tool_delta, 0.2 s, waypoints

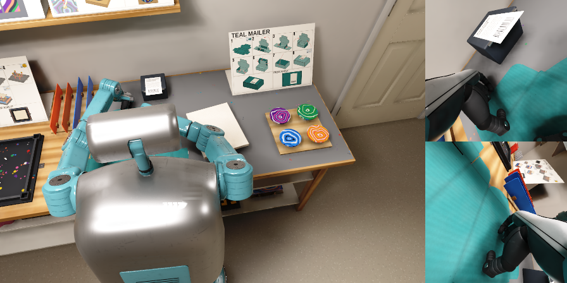R -350 1088 838, 10 94 31, -97 3 24, 29, tips 15 15 107, 16 76 106, 6 43 74. L -406 1083 937, -2 97 -25, -7 -25 -97, 31, tips 16 -16 107, 16 -81 108, 6 -43 74. Base. Camera 1887, 0 82 58, 100 0 0

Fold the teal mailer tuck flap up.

R505497512503500499503t500500500i498507505m500500500 L500504502498500500499t500500500i500502501m500500500 B500500500
